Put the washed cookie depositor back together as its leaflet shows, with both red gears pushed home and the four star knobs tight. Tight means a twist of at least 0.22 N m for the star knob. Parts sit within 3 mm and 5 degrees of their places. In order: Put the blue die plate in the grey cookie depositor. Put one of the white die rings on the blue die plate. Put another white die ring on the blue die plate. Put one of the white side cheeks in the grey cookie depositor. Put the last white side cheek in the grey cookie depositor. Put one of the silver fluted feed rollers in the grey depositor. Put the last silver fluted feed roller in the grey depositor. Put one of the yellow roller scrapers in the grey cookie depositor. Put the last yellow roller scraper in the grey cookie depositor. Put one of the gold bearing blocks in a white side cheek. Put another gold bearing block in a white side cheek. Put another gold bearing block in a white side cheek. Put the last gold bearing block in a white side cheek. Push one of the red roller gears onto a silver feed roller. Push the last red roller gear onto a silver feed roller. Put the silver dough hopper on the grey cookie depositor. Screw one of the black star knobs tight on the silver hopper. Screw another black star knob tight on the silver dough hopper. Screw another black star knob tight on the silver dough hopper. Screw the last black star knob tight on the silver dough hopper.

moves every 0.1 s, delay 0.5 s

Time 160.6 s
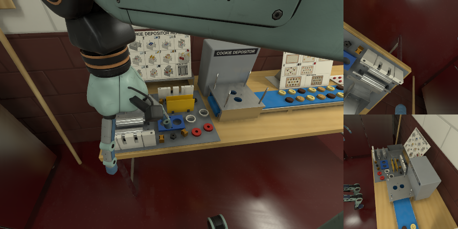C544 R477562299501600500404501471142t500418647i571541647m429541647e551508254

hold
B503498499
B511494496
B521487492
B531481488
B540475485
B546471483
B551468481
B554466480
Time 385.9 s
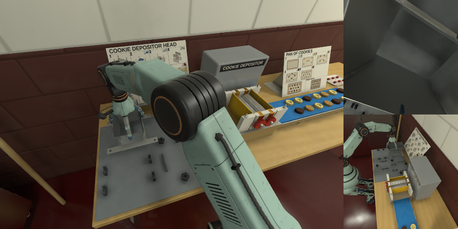C544 R452625361501600499470501595141t500422646i571538645m433536647e506542299

R557469501
R557469501i451480504m552480502
R556469501
R556469501502501499500
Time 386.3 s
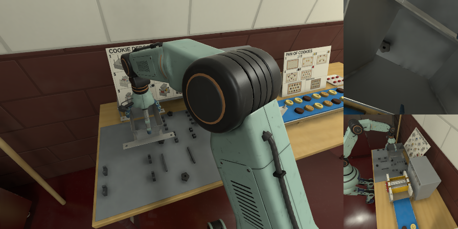C544 R474615362500600499469501595141t500422646i571538645m432536647e519530293

R558469502
R558470503
R558471505
R559472506t500525505i450481504
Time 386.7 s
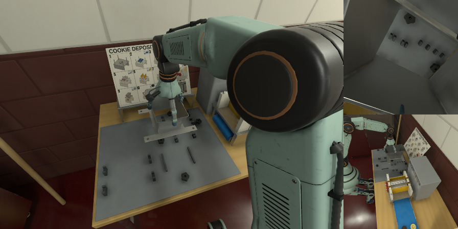C544 R499603362500600499470501595141t500422646i571538645m432536647e532521286

R559475506
R561477507
R560481509m553481502
R560483511
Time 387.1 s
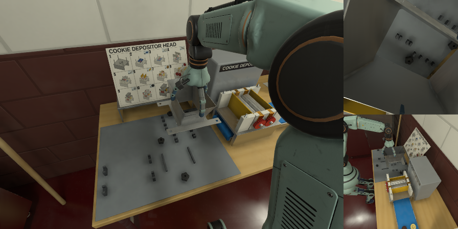C544 R524591363500600500470500595141t500422646i571538645m432537647e540516279

R561486513501501499500
R562488513
R560491514
R559493515502500499500
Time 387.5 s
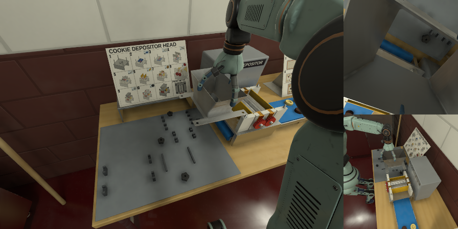C544 R549582366500600500470500595141t500422646i570538645m432537647e546515279

R554496514
R548498513
R536501512t500523504m554481501
R523506511
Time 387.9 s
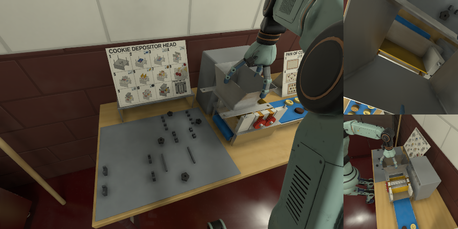C544 R576577371500600499471501596141t500422646i571539645m432537647e553519286

R511509509
R502510507i449482503m554482501
R499507505
R499502502
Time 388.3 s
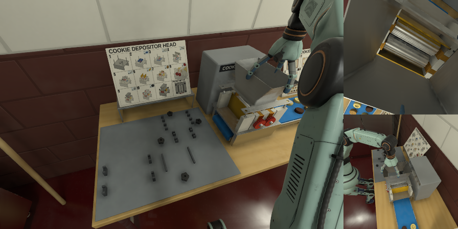C544 R598577377501600500471501596141t500422646i571539645m432537647e564527297

hold
R499496499
hold
Rt500521504
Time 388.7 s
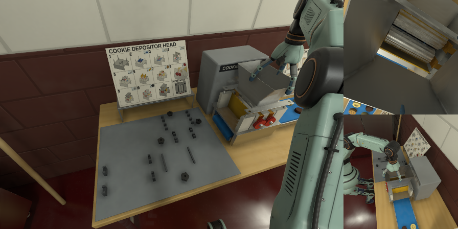C544 R602582381501600500471501596140t500423646i571539645m433537647e568532302

R500497500
R500500499
R499503499
R499502499
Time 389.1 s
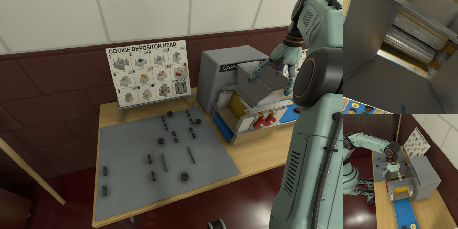C544 R602583381501600500471501596140t500423646i571539645m433537647e568532302

R499501500t500520504i448482503m555482501
R500500500
R500499499
R500499499
R500499499
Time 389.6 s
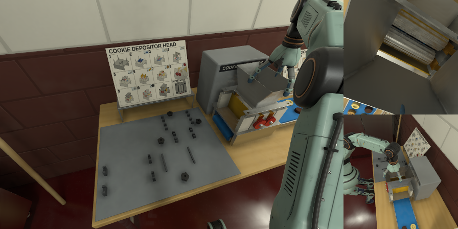C544 R602584381501600500471501596141t500423646i571539645m433537647e568532302

R500499500
R500499500t500519504i447483503m555483501
R500500500
R499499499
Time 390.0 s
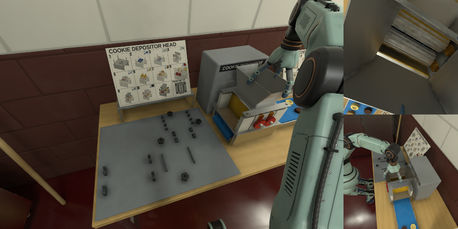C544 R602586381501600500471501596141t500423646i571539645m433537647e568532301

hold
hold
hold
hold
